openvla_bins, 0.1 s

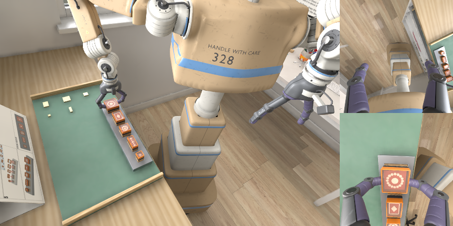R -269 -36 952, -15 66 73, 84 -30 45, 47, tips 0 -34 134, 0 29 132. L 300 19 562, -15 66 74, -98 -3 -17, 126, tips 0 75 146, 0 -74 147. Base. Camera 767, 15 -66 -74

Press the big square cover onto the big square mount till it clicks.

128 128 128 128 128 128 65 128 120 131 128 138 132 128 128 128 128 128 128 255 128 128 128 128 128 128 128 128 128
